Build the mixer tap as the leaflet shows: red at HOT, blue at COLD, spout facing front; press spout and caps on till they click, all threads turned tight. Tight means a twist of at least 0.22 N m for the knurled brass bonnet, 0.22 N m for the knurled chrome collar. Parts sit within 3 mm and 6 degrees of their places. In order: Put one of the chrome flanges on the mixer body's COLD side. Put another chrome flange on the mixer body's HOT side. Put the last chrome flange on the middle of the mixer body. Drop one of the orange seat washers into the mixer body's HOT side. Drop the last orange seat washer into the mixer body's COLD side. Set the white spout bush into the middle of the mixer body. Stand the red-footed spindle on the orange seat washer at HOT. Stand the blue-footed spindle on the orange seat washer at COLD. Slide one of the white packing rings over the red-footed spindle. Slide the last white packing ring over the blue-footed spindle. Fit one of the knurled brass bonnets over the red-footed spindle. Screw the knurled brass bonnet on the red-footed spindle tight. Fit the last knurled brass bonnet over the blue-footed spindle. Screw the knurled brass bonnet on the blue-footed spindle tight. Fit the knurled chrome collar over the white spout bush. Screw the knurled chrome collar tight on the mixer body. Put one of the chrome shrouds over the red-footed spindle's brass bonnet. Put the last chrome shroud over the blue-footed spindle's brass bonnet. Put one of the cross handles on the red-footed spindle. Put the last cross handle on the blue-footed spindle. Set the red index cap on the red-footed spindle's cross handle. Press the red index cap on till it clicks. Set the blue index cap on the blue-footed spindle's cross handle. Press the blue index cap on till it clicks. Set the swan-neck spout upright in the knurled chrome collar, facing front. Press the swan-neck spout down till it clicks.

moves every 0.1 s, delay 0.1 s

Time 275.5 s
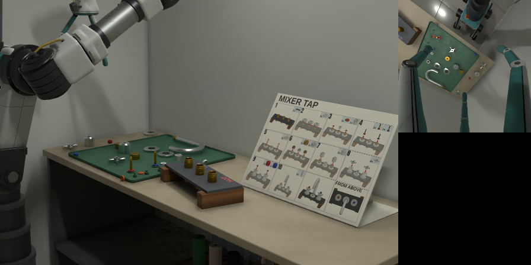C513 R410550732499600500430500571175t500404700i583548700m417548700e473492667

R498499500
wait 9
R499499500
R500499499 B499500502
R502499499500501500500 B499500505
R504499498500502500500 B498500507
R506499498 B498500509
R508500498500503500500 B497500511
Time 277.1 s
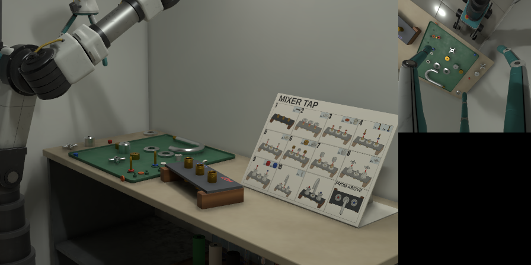C513 R410550732499600500430499571175t500404700i583548700m417548700e473492668

R509499497500503499500 B497500513
R511500497500504499500 B496500515
R513499496500504499500 B495500517
R515499496500505500500 B495500519
R516499495500505500500 B495500520
